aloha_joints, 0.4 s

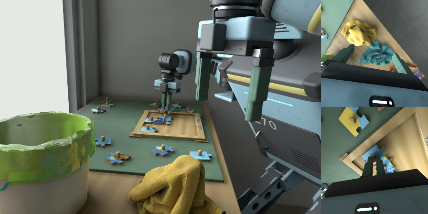R joints 125 117 -80 138 96 -94 -14, 265 -479 58, 1 0 -100, -58 82 -1, 11. L joints 147 36 -74 94 109 -115 64, 507 187 261, 0 0 -100, 0 100 0, 110. Torso joints 232. Base. Camera 757 473 348, -42 -87 -26, -90 43 4
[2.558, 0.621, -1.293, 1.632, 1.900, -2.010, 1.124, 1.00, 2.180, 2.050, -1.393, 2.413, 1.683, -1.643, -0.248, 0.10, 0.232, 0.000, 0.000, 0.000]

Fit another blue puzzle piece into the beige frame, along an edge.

[2.558, 0.621, -1.293, 1.632, 1.900, -2.010, 1.124, 1.00, 2.158, 2.057, -1.439, 2.415, 1.647, -1.589, -0.256, 0.00, 0.232, 0.000, 0.000, 0.000]
